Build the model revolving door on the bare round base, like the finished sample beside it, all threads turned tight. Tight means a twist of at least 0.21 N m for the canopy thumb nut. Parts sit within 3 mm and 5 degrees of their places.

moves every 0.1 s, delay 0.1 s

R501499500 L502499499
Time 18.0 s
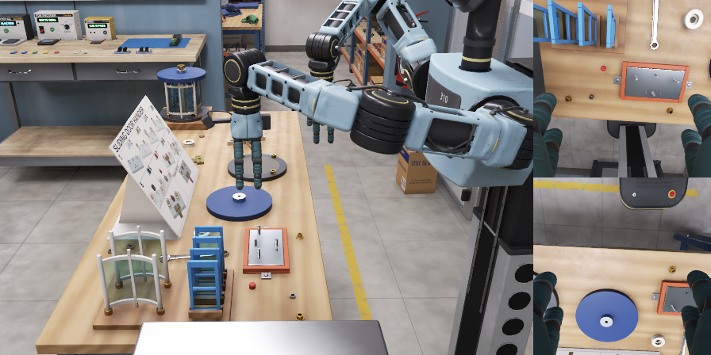C526 R532627584500600500506500400112t519434631i519566631m481566631r481434631e577547641 L487621508500600500494500600111t519566631i519434631m481434631r481566631e547577461

R501497499 L501497499
R501490499e499491499 L501490499e499491502
R502480499e499482499 L501480500e499482502
R502472500e499474499 L502471500e500474502
R502469500e500472500 L502468500e499472502
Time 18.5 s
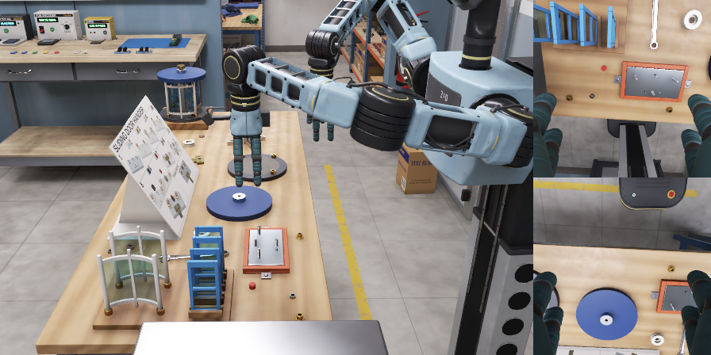C526 R532625584500600500506500400112t519434631i519566631m481566631r481434631e578545641 L486618508500600500494500600111t519566631i519434631m481434631r481566631e547575461

R502471500e499472499 L502471499e499473502
R501477500e496474499 L501478499e499476500
L501487499
hold
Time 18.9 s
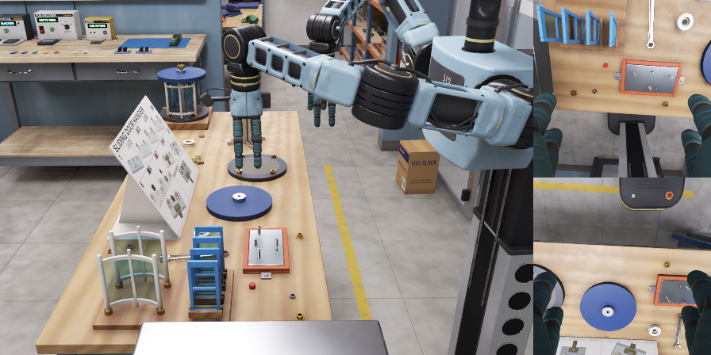C526 R532615584500600500506500400112t519434631i519566631m481566631r481434631e578535641 L487608508500600500494500600111t519566631i519434631m481434631r481566631e547566461

R501499499
hold
L502499500
hold
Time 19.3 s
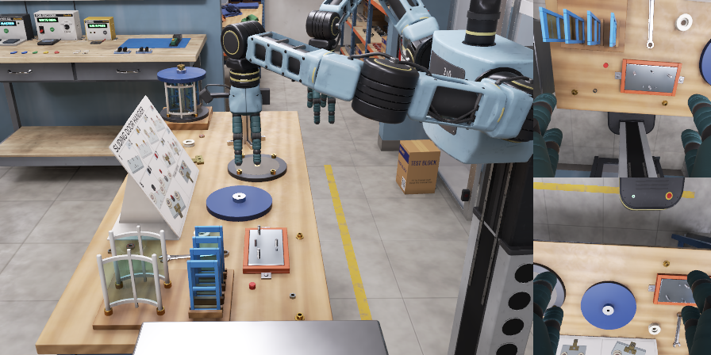C526 R532614584500600500506500400112t519434631i519566631m481566631r481434631e577533641 L486607508500600500494500600111t519566631i519434631m481434631r481566631e547564461

Rt500501500i500499500m500499500r500501500
R501498500t500512500i500488500m500488500r500512500
R501496500
Rt500511500i500489500m500489500r500511500
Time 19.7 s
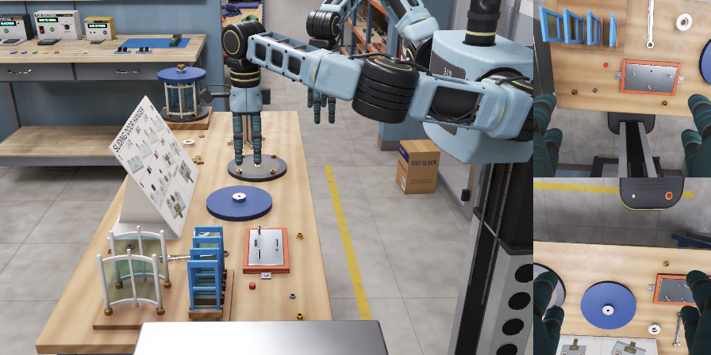C526 R532614584500600500506500400109t519437632i519563632m481563632r481437632e577533641 L487607508500600500494500600111t519566631i519434631m481434631r481566631e547564461

R502497499t500511499i500490499m500490499r500510499
R502498499t500511500i500489500m500489500r500511500
Rt500511500i500489500m500489500r500511500
Rt500512500i500489500m500489500r500511500
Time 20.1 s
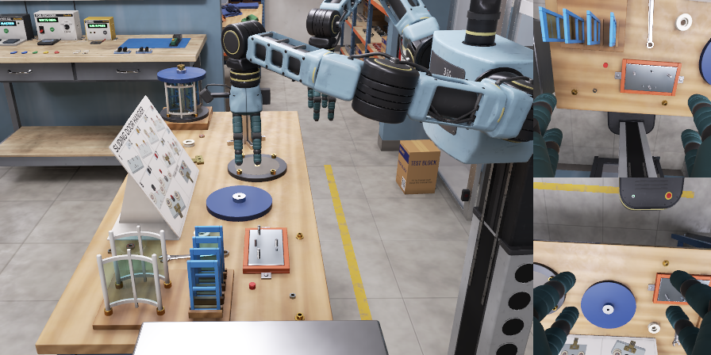C526 R532613584500600500506500400079t519453631i519549631m481549631r481451631e578533641 L487607508500600500494500600111t519566631i519434631m481434631r481566631e547564461

Rt500512500i500489500m500489500r500511500
Rt500512500i500489500m500489500r500511500
Rt500510500i500488500m500488500r500512500
Rt500505500i500490500m500490500r500510500
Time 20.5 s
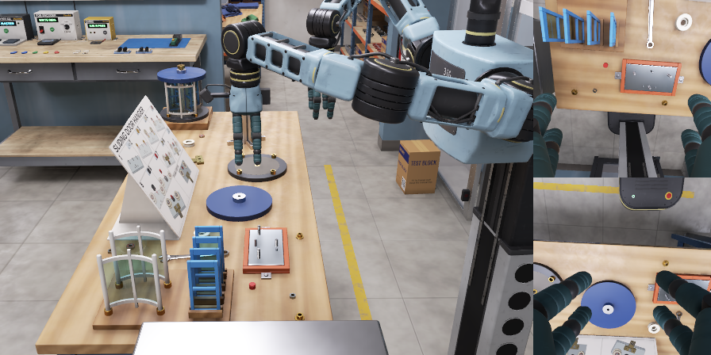C526 R532613584500600500506500400052t519467631i519536631m481536631r481464631e578533641 L487607508500600500494500600111t519566631i519434631m481434631r481566631e547564461

R502499499t500503500i500495500m500495500r500505500
Rt500504499i500496499m500496499r500504499
Rt500509498i500489497m500489497r500511497
Rt500501500i500498500m500498500r500502500
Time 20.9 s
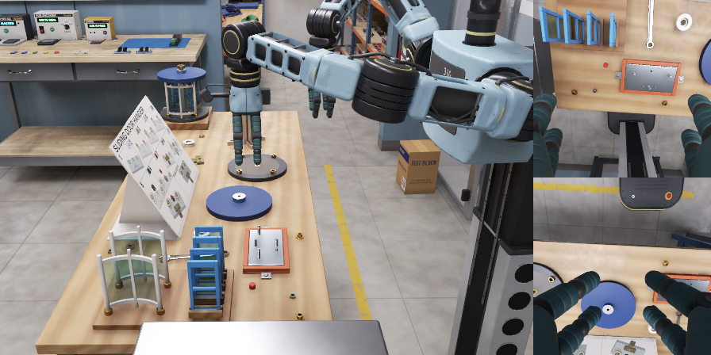C526 R532613584500600500506500400038t519474631i519528631m481528631r481472631e578533641 L487607508500600500494500600111t519566631i519434631m481434631r481566631e547564461

Rt500497500
Rt500496501
hold
R499498503500501501500
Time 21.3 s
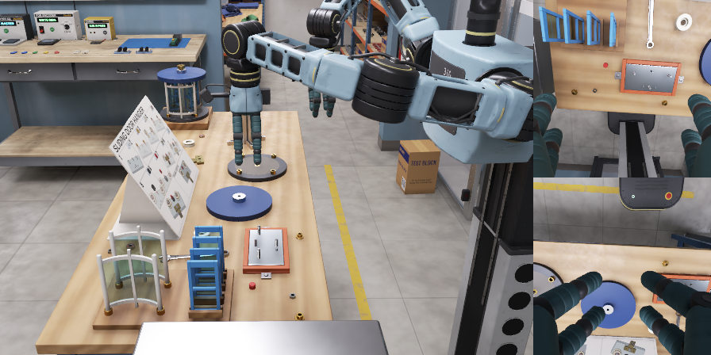C526 R532613584500600500506500400034t519474631i519525631m481525631r481475631e578533641 L487607508500600500494500600111t519566631i519434631m481434631r481566631e547564461

R494495510499504502500
R486490520497508504500
R478485532494513506500e520511521
R472482544492517508500e526517527
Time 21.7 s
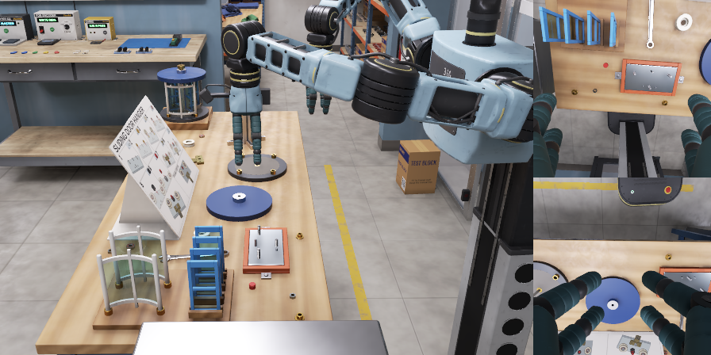C526 R530611588498600498501498400035t519474631i519525631m481525631r481475631e580534643 L487607508500600500494500600111t519566631i519434631m481434631r481566631e547564461

R470482556490520509500e531525531
R471486564488522508500
R474495568485523507500
R477507565483522505500
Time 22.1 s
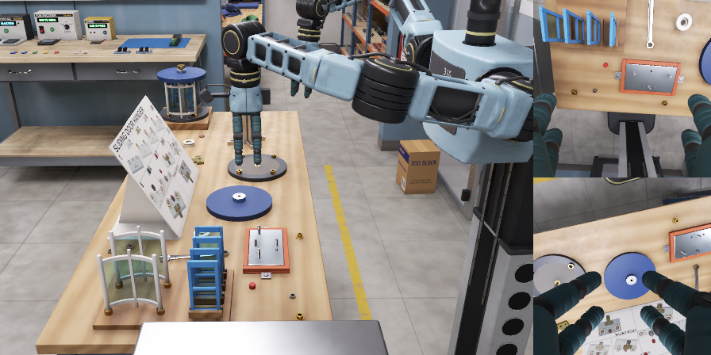C526 R520605606487598487479485403035t519474631i519525631m481525631r481475631e590542653 L487607508500600500494500600111t519566631i519434631m481434631r481566631e547564461

R479522556481519502500e515568529
R480537539481514499500e500574521
R479549516481507496500e485579514
R477557490484500494500e468579502
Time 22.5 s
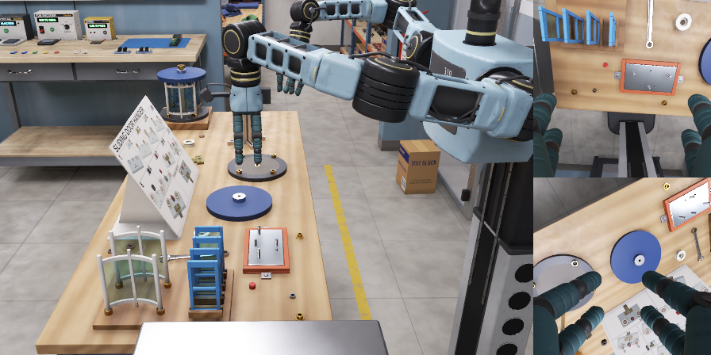C526 R512613624480593468461463416035t519474631i519525631m481525631r481475631e597563663 L487607508500600500494500600111t519566631i519434631m481434631r481566631e546564461

R474559465488492493500e453573490
R472555443493485493500e439559478
R472546428500480494500e431541468
R474535421507476496500e427522460
